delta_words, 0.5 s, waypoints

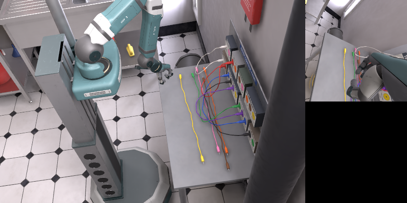R -75 1193 1129, 14 97 -22, 59 10 80, 9, tips 18 30 106, 18 64 108, 6 44 74. Camera 1359, -10 76 64, 99 13 0

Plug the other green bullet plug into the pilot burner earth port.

R right 41 down 58 away 77 tipaway 20 cw 24 tipleft 7 open 1t500500500i500500500m500500499
